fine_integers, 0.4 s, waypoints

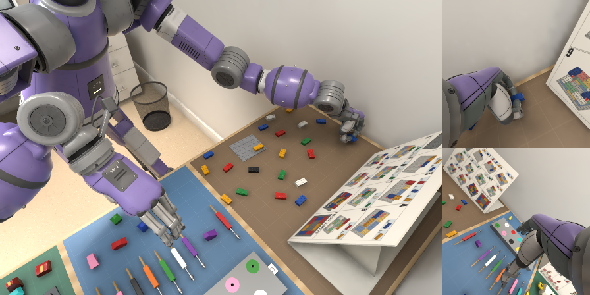R 419 -206 225, 0 0 -100, 100 0 0, 96, tips 15 -12 123, 21 106 124, 4 106 125, -13 107 122. L 688 387 13, 22 -9 -97, -38 -92 0, 4, tips 18 -33 106, 19 -59 109, 7 -44 69, -10 -40 61. Base. Camera 658 -331 655, -37 55 -75, 85 52 -4
41888,-20596,22517,22211,22218,7,9600,1493,-1201,12307,2112,10563,12425,394,10631,12533,-1255,10666,12163,68751,38687,1252,30154,-5969,3690,379,1825,-3251,10630,1938,-5871,10867,664,-4390,6917,-991,-4004,6115,0,0,0

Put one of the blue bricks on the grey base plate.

41864,-20588,22515,22204,22221,6,9600,1492,-1200,12307,2112,10562,12425,393,10631,12533,-1256,10666,12164,61851,33289,2852,27752,-12105,3361,0,1847,-3846,10293,2034,-4950,10399,665,-4397,6484,-991,-4053,5792,25,31,2
